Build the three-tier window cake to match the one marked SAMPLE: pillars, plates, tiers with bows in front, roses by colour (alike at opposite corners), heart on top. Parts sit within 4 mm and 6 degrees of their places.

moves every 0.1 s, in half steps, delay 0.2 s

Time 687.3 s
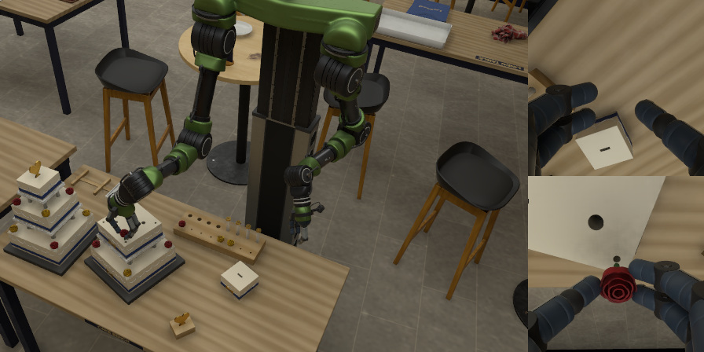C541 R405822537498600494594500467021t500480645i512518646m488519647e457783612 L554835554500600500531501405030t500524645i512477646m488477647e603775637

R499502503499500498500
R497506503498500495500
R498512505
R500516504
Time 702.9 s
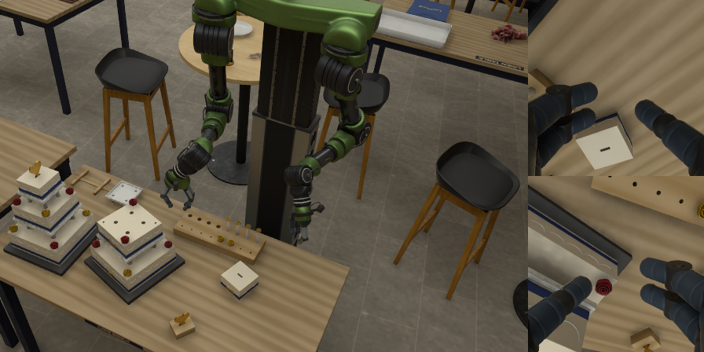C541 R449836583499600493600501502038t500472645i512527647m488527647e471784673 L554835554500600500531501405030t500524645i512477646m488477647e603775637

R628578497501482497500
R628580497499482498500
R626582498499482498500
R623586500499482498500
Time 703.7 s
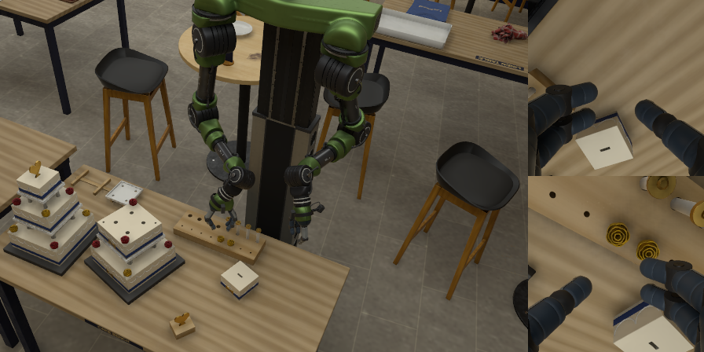C541 R487861582501600493598501522038t500472645i512527647m488527647e460787660 L554835554500600500531501405030t500524645i512477646m488477647e603775637

R515534500
hold
hold
hold
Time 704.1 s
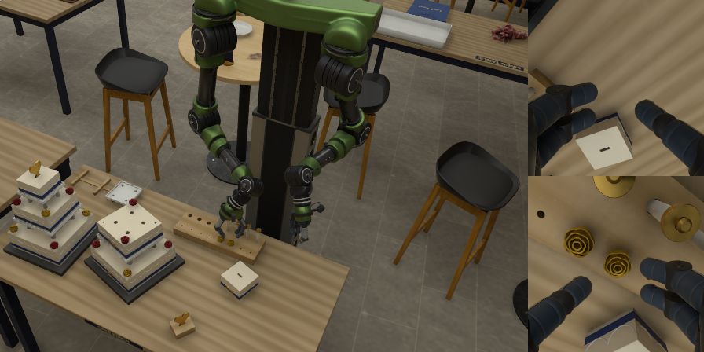C541 R493869582501600493597500524038t500472645i512527647m488527647e461788657 L554835554500600500531501405030t500524645i512477646m488477647e603775637

hold
R499510498
R498522496
R498536496
R499544498
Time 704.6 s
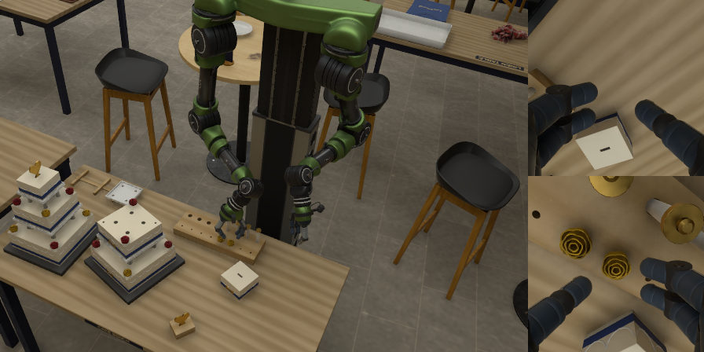C541 R493870582502600493597500525038t500472645i512527647m488527647e462788656 L554835554500600500531501405030t500524645i512477646m488477647e603775637

R500542500
R498536501
R500522500
hold
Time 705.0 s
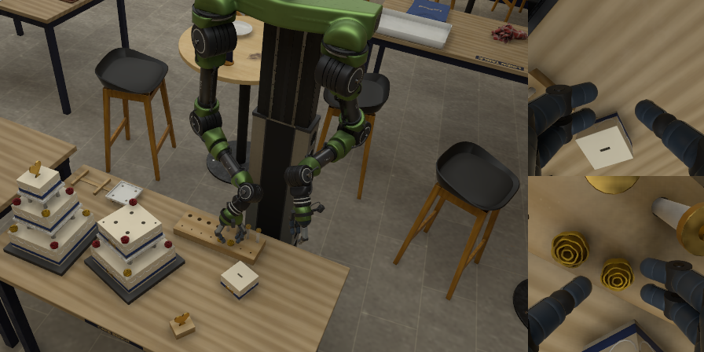C541 R493877581502600493597500524038t500472645i512527647m488527647e463788654 L554835554500600500531501405030t500524645i512477646m488477647e603775637

hold
hold
hold
Rt500508500i500492500m500492500
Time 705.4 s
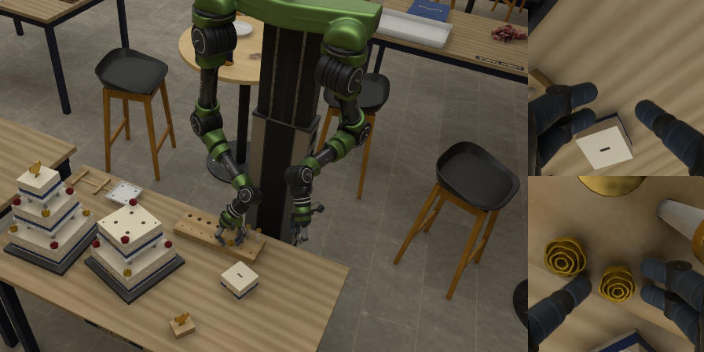C541 R493879581502600493597500524038t500472645i512527647m488527647e464788654 L554835554500600500531501405030t500524645i512477646m488477647e603775637

Rt500502500i500498500m500498500
Rt500505499i500496499m500496499
Rt500505500i500495500m500495500
Rt500505500
Rt500504500
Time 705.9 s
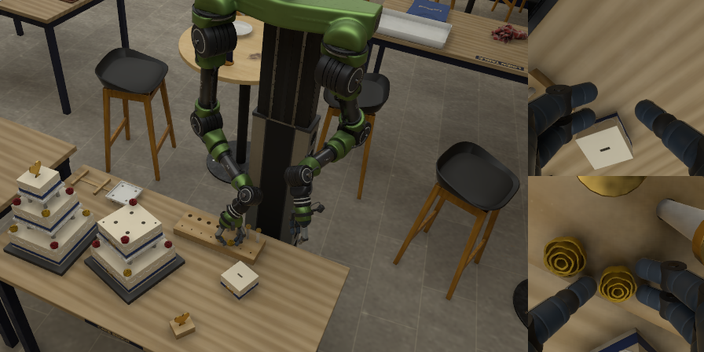C541 R493879581502600493597500525026t500478645i512522646m488521646e464788654 L554835554500600500531501405030t500524645i512477646m488477647e603775637

Rt500501500i500499500m500499500
Rt500504499i500497499m500497499
Rt500508497i500495498m500494498
Rt500509497i500494498
R499494503t500509497i500493498m500493498
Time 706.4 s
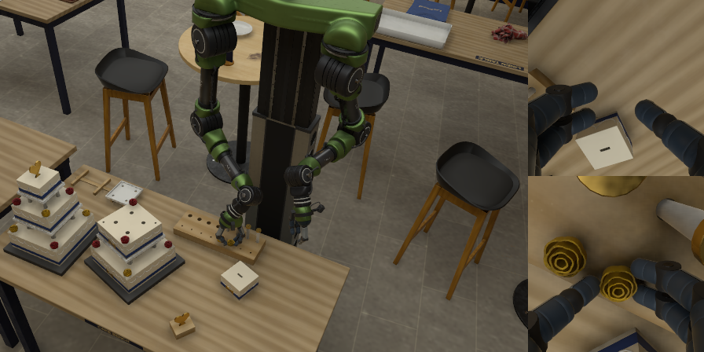C541 R493879581502600493597500525022t500480645i512520647m488519647e464788654 L554835554500600500531501405030t500524645i512477646m488477647e603775637

R501482502
R498466501m500492498
R498454501500502500500
R492448497496514500500
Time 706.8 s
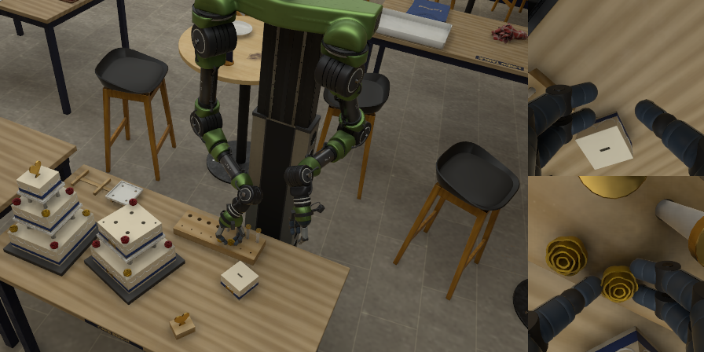C541 R493877581502600493597500525021t500481645i512519647m488519647e463788654 L554835554500600501531501405030t500524645i512477646m488477647e603775637

R483446490490534498500
R471448484486556498500
R462450480482572495500
R456452476482582493500
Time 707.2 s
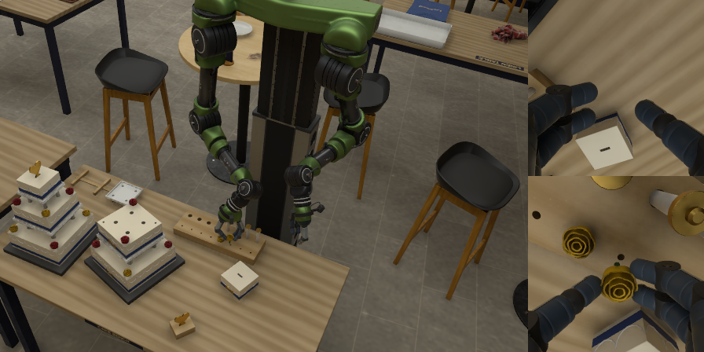C541 R491868580502599489599500511021t500481645i512519647m488519647e462788657 L554835554500600500531501405030t500524645i512477646m488477647e603775637

R454456475483586490500
R453458473484588488500
R451460474483588486500
R451462474482588484500
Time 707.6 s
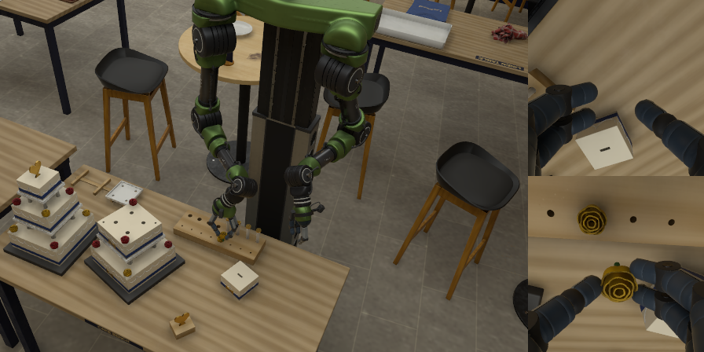C541 R484861576499598479594493466021t500481645i512519647m488519647e464788657 L554835554500600500531501405030t500524645i512477646m488477647e603775637

R452462476482586484500
R452462476483586481500
R449462475482584480500
R449464475481584478500
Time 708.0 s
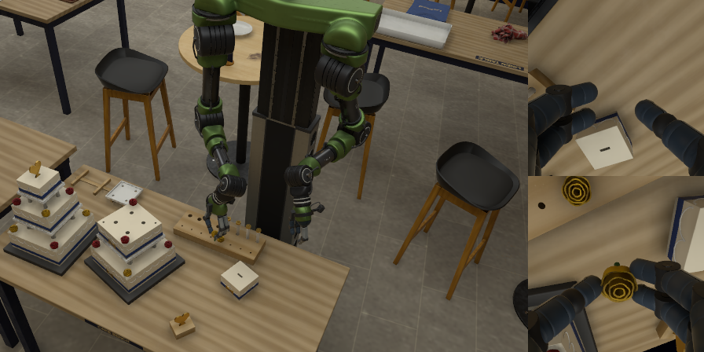C541 R476855572496595470567480428021t500481645i512519647m488519647e467788658 L554835554500600500531501405030t500524645i512477646m488477647e603775637

R449462475480584476500
R449462475480584474500
R447460475481584471500
R447458475481582471500
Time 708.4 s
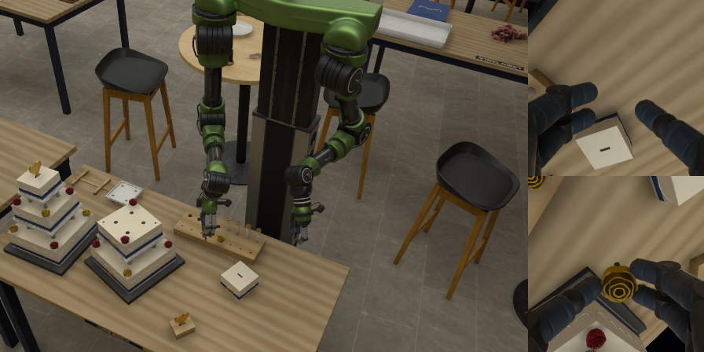C541 R468849567493593463525466409021t500481645i512519647m488519647e469788658 L554835554500600500531501405030t500524645i512477646m488477647e603775637

R445456474482582469500
R445454474483582468500
R442454473484582465500
R440452474484582465500
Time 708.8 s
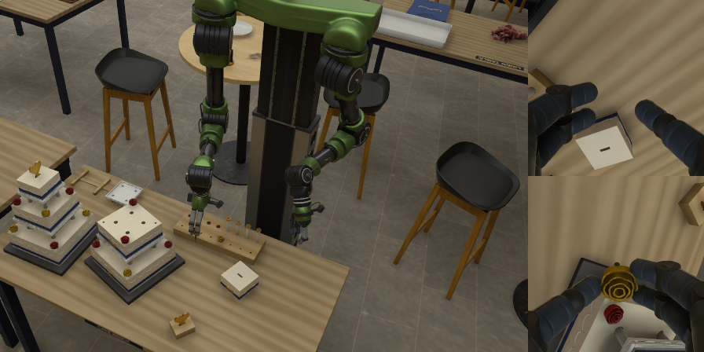C541 R460843563490590458477456413021t500481645i512519647m488519647e472788657 L554835554500600500531501405030t500524645i512477646m488477647e603775637

R437450476486582464500
R433448477488582464500
R431448478492580462500
R427446478494580461500
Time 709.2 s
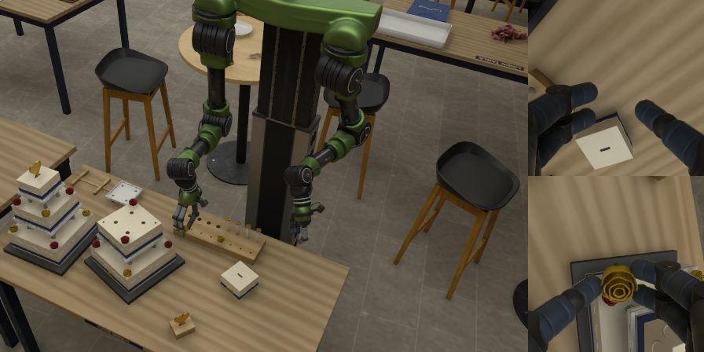C541 R450835559488589456434460437021t500481645i512519647m488519647e474788653 L554835554500600501531501405030t500524645i512477646m488477647e603775637

R421446481497580460500
R416448483500580461500
R410452485504582461500
R404456491507582462500
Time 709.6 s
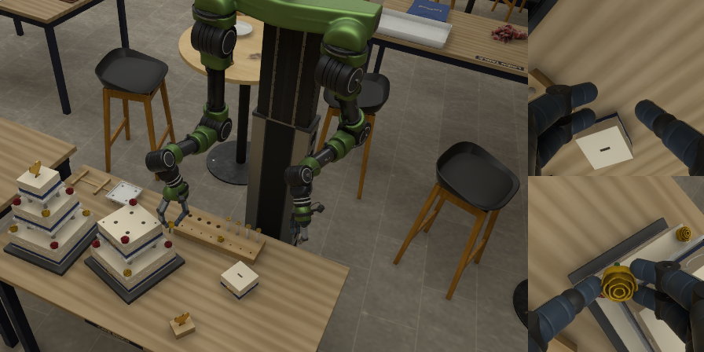C541 R438827555488591459406476474021t500481645i512519647m488519647e472789646 L554835554500600500531501405030t500524645i512477646m488477647e603775637

R396460494511582462500
R390466499514582463500
R384474501515582465500
R380482506518582468500
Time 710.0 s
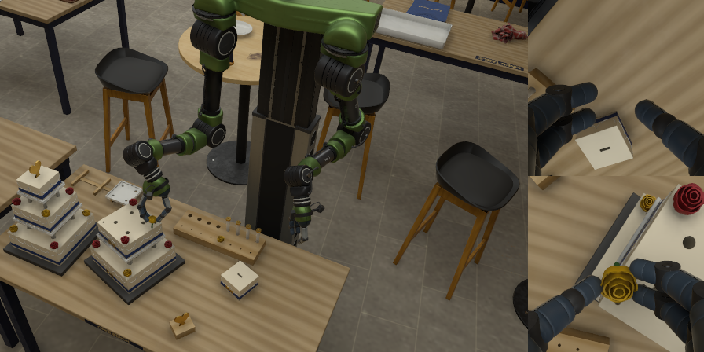C541 R422820554492595469402497517021t500481645i512519647m488519647e465789637 L554835554500600501531501405030t500524645i512477646m488477647e603775637

R374488508522582470500
R371494512525584473500
R370500512529584476500
R377504514530578480500
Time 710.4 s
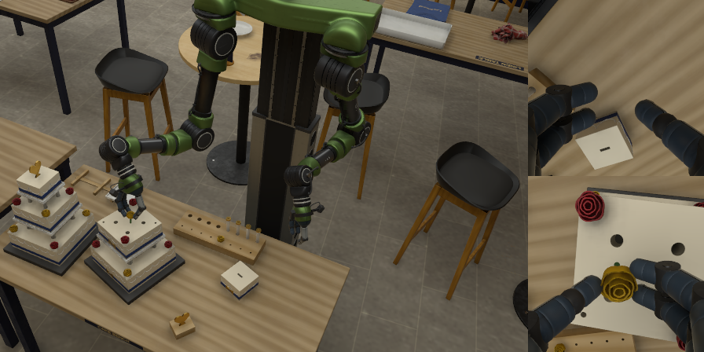C541 R403818555498598482420509559021t500481645i512519647m488519647e454786629 L554835554500600501531501405030t500524645i512477646m488477647e603775637

R388506513530568484500
R413512511526552489500
R446518507519534494500
R474520505
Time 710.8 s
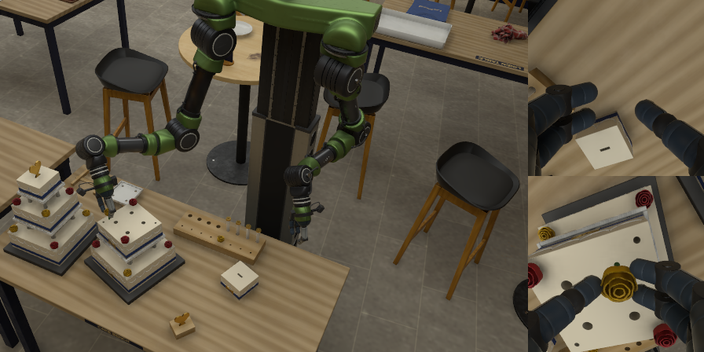C541 R384820557505600498449504586021t500481645i512519647m488519647e441782623 L553835554500600501531501405030t500524645i512477646m488477647e603775637

R491514504504508500500
hold
hold
hold
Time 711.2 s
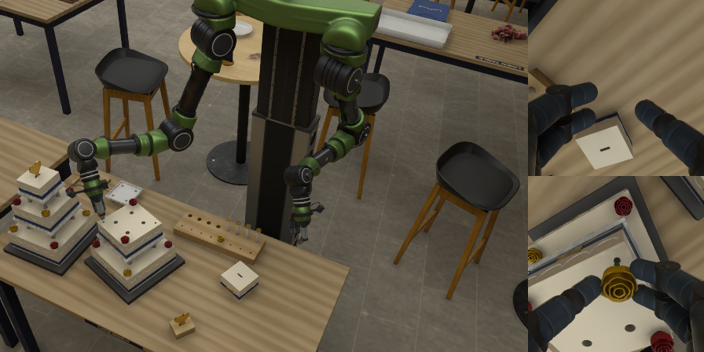C541 R381822558506600502456501590021t500481645i512519647m488519647e439781622 L553835554500600501531501405030t500524645i512477646m488477647e603775637

R504502500505500502500
R506504499508500503500
R508508499
R506512499
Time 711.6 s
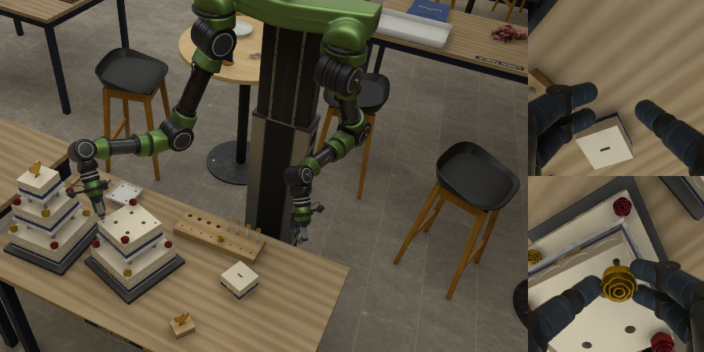C541 R381823558506600504457499590021t500481645i512519647m488519647e439781621 L553835554500600501531501405030t500524645i512477646m488477647e603775637

R503516501
R501520502
R501524502t500507498m500492497
R503528501
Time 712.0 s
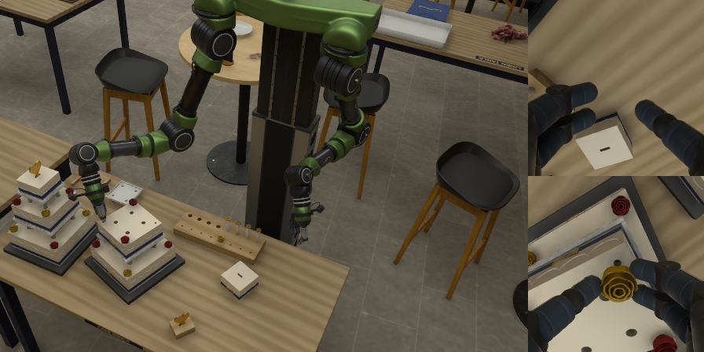C541 R381825558505600506457497590021t500481645i512519647m488519647e440781621 L553835554500600501531501405030t500524645i512477646m488477647e603775637

R503526501
R503522501
hold
R501506502500500500500
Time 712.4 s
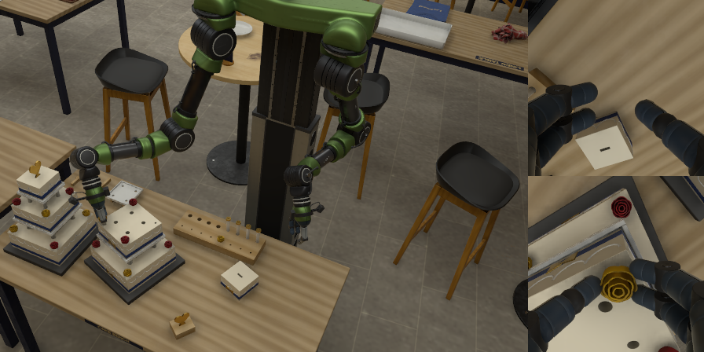C541 R381830558505600506457497590021t500481645i512519647m488519646e440781621 L553835554500600501531501405030t500524645i512477646m488477647e603775637

hold
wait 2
R503498501t500504499i500497499m500496499
Rt500499500i500499500m500499500
Rt500498500i500502500m500501500
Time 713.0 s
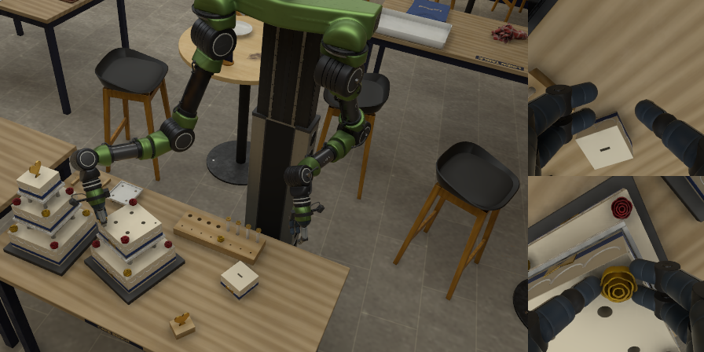C541 R381831558505600506457497590021t500481645i512519647m488519646e440781621 L553835554500600501531501405030t500524645i512477646m488477647e603775637

Rt500497500i500503500m500503500
Rt500497500i500504500m500504500
Rt500494500i500506500m500507500
hold
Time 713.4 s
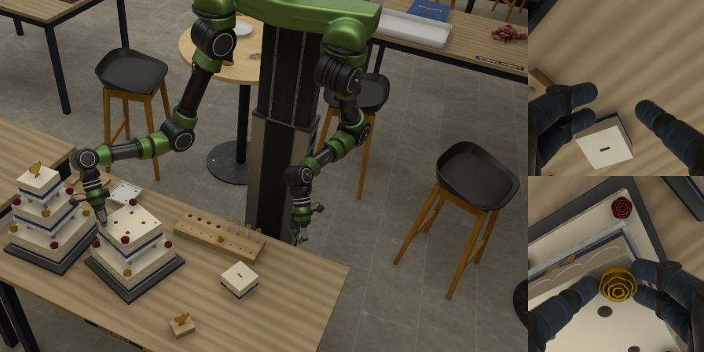C541 R381831558505600506457497590026t500478645i512521647m488521647e440781621 L553835554500600501531501405030t500524645i512477646m488477647e603775637

R501496502
R501494502 L499500503t500504500i500496500m500496500
R501484502i500501500 L490504507
R502472504 L475510513
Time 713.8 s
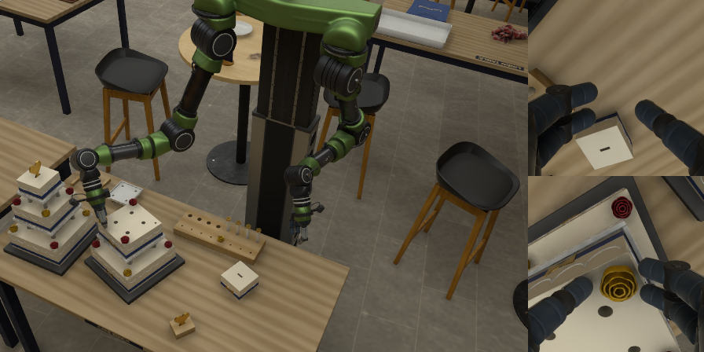C541 R381831558505600506457497590037t500472645i512526647m488527647e440781621 L553835554500600501531501405030t500524645i512477646m488477647e603775637

R505458511500502500500 L452520524498502501500
R507452525500504500500 L427532533
R514454555499510503500 L403542543499504503500
R519462586497516503500 L385548551500504504500
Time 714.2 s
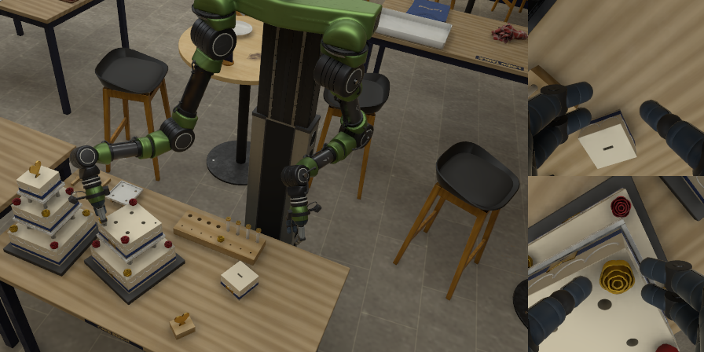C541 R381826558505600506457497590038t500472645i512527647m488527647e440781622 L549837556500600500531500405038t500528646i512473647m488473647e608776629

R525468614497522503500 L376552556500504504500
R527474633497526503500 L371554560500504504500
R529478643499528503500 L369554561500504504500
R529480647500528504500 L369556561500506504500
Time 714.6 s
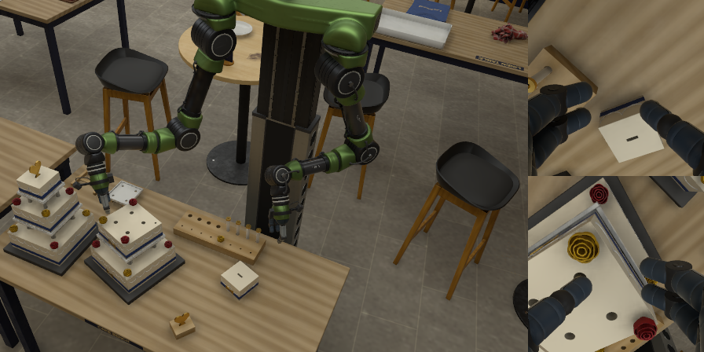C541 R384820571504600504465498594038t500472645i512527647m488527647e449786631 L531844563498600499529500404038t500528646i512473647m488473647e606782610

R529482647500530504500 L369556559
R528482645499530503500 L369556559500504504500
R530484645499530503500 L371556560500504504500
R529484643499528503500 L374558561500504504500
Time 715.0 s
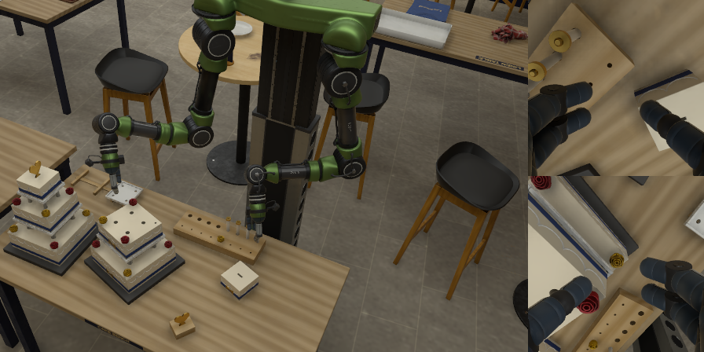C541 R388817594502600502480498598038t500472645i512527647m488527647e462789641 L510854573496600499526500404038t500528646i512473646m488473647e590787600

R527486635499526503500 L386558560500504504500
R524486618499522503500 L404556554500504504500
R519490592501518502500 L435550540
R514492566501514502500 L463544525
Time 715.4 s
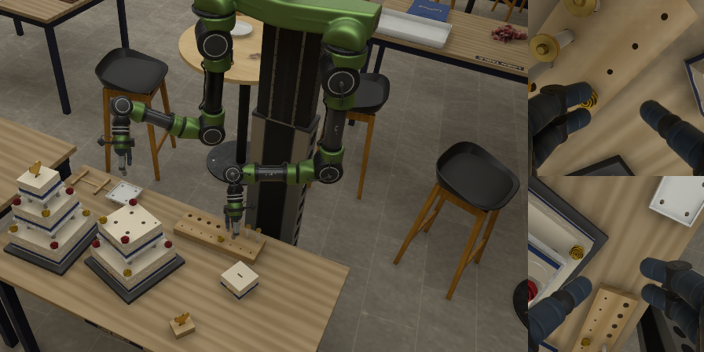C541 R392815616501600500496500600038t500472645i512527647m488527647e472789644 L490863582495600498524499403038t500528646i512473646m488473647e571789598

R509496540 L485530511
hold
L501504502
hold
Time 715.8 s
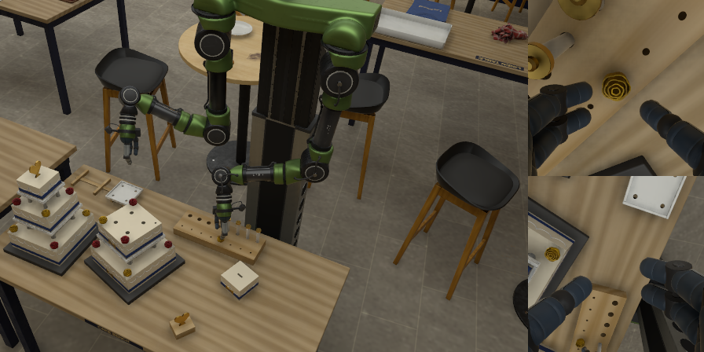C541 R394814626500600500503500600038t500472645i512527647m488527647e475789644 L484870586494600498524499403038t500528646i512473646m488473647e565789599

hold
hold
hold
R503498501
L504498500
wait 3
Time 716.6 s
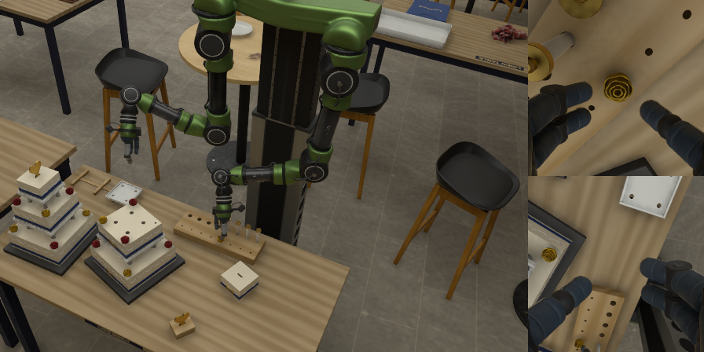C541 R394814627500600500503500600038t500472645i512527647m488527647e475789644 L484870586493600498524500403038t500528646i512473646m488473647e565789599

L501500502
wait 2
L504510498501500502500
L505520496
L505534496
L503542497
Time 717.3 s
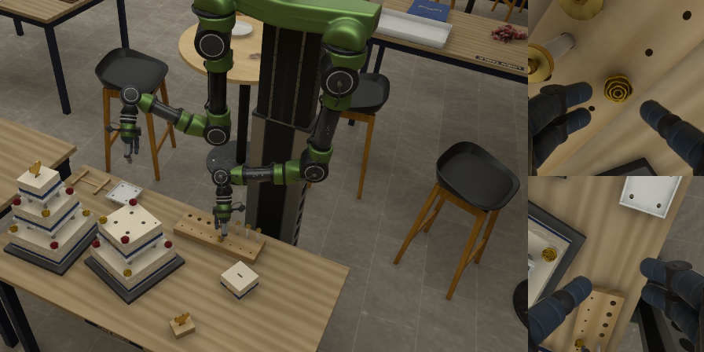C541 R394814627500600500503500600038t500472645i512527647m488527647e475789644 L484871586493600498523500403038t500528646i512473646m488473647e565789599

L502542499
L503534501
L503522501
hold
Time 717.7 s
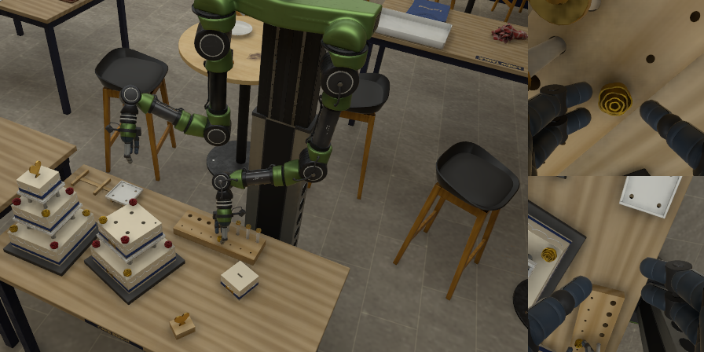C541 R394814627500600500503500600038t500472645i512527647m488527647e475789644 L484877585493600499524500403038t500528646i512473646m488473647e563789599

hold
hold
hold
Lt500492500i500508500m500509500
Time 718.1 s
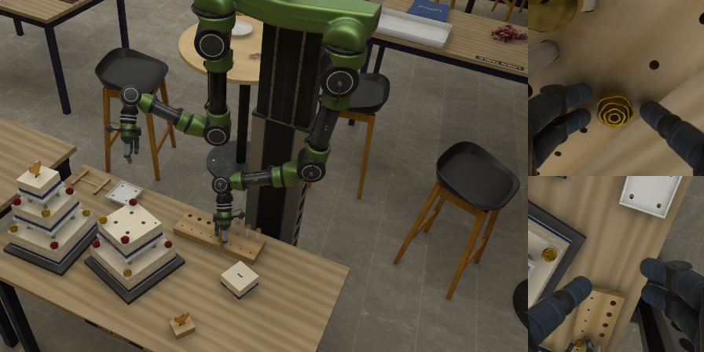C541 R394814627500600500503500600038t500472645i512527647m488527647e475789644 L484879585493600499524500403038t500528646i512473646m488473647e563789599

Lt500498500i500501500m500502500
Lt500494499i500504499m500504499
Lt500491497i500507498m500507498
hold
Lt500502501i500501501m500499501
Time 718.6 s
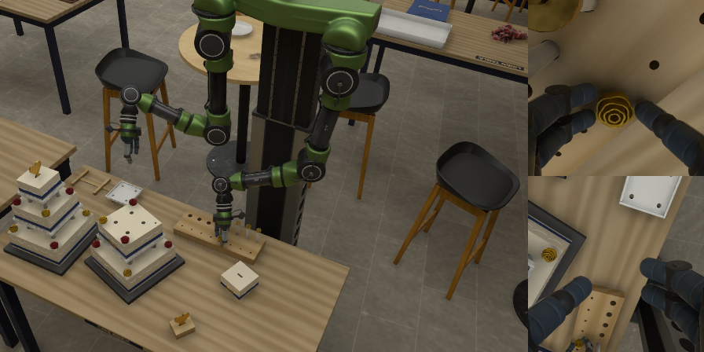C541 R394814627500600500503500600038t500472645i512527647m488527647e475789644 L484879585493600499524500403025t500521645i512479646m488479646e563789599

Lt500501501i500499501m500500501
Lt500497499i500502499m500503499
Lt500492497i500505498m500506498
hold
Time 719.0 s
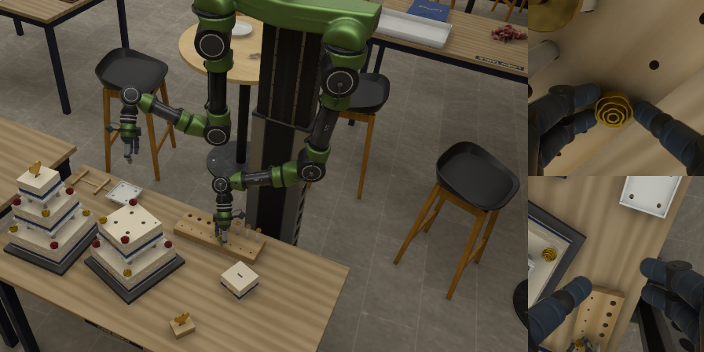C541 R394814627500600500503500600038t500472645i512527647m488527647e475789644 L484879585493600499524500403025t500521645i512480646m488479647e563789599

L503492501t500493498
L503482501i500505499m500505499
L503468501t500494499
L500456500
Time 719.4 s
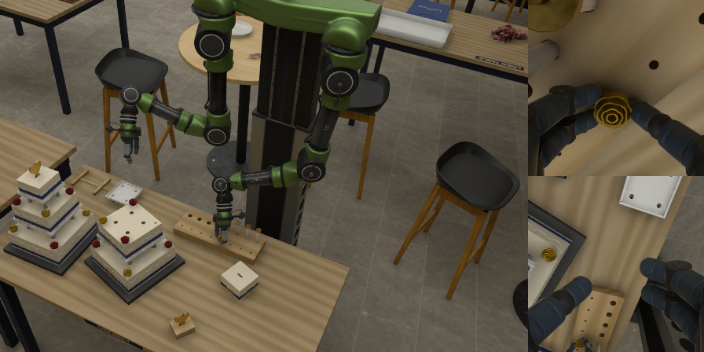C541 R394814627500600500503500600038t500472645i512527647m488527647e475789644 L484878585493600499524500403022t500519644i512480646m488480646e563789599

L495442498
L481428491i500506499m500507498
L462414484500502500500
L439402477
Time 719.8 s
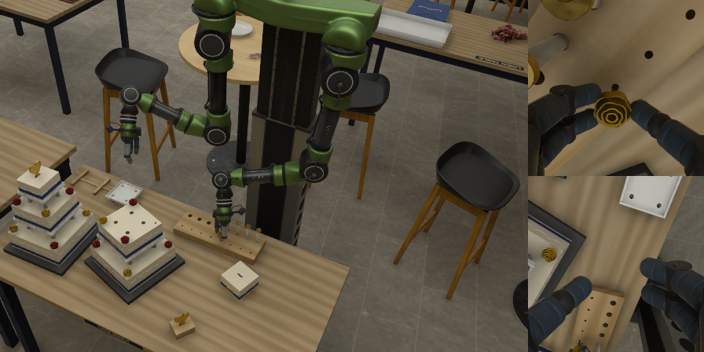C541 R394814627500600500503500600038t500472645i512527647m488527647e475789644 L483870585493600499523500403022t500519645i512480646m488480646e565789599

L423396471
L413394467500502500500
L409396464
L407398463500504500500
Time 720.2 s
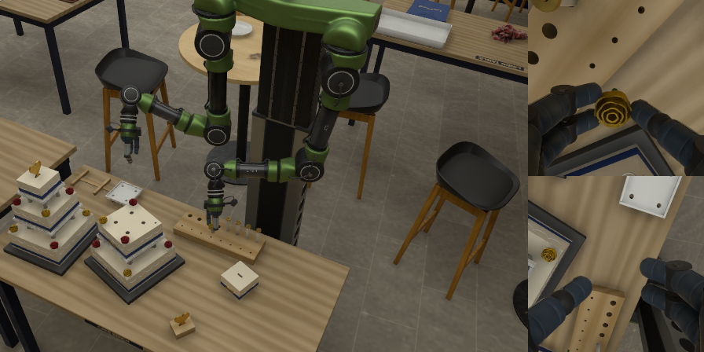C541 R394814627500600500503500600038t500472645i512527647m488527647e475789644 L472855581493600499523501403021t500519645i512481646m488481646e558788598

L404398462
L403400460
L401402459500502500500t500493498i500506498m500504499
L400406457500502500500
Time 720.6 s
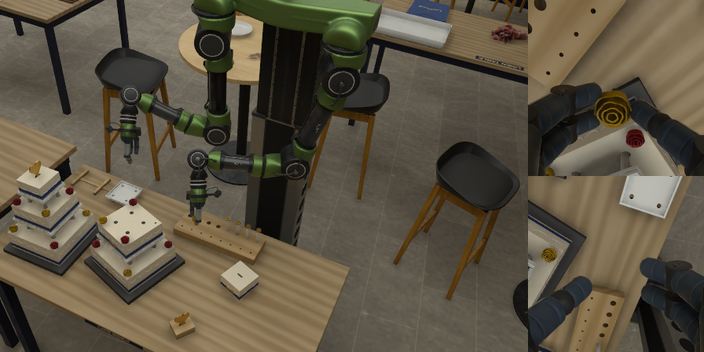C541 R394814627500600500503500600038t500472645i512527647m488527647e475789644 L457839575493600499521501402021t500519645i512481646m488482646e543785597

L397410456
L395418453500502500500
L398434454
L405456455498502501500
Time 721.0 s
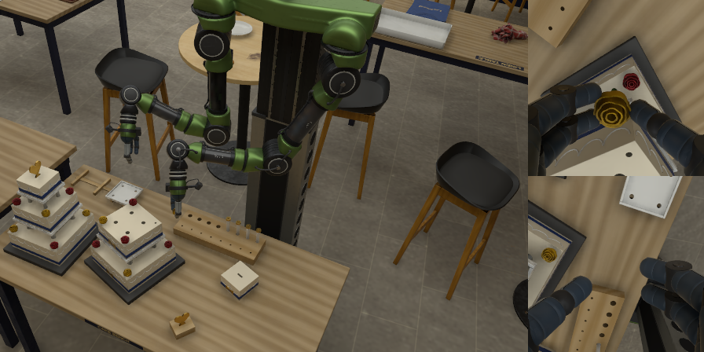C541 R394814627500600500503500600038t500472645i512527647m488527647e476789644 L440825568493600500520501402021t500519645i512480646m488482646e526777594

L426482463
L454504475499502503500
L479514487499502503500
hold
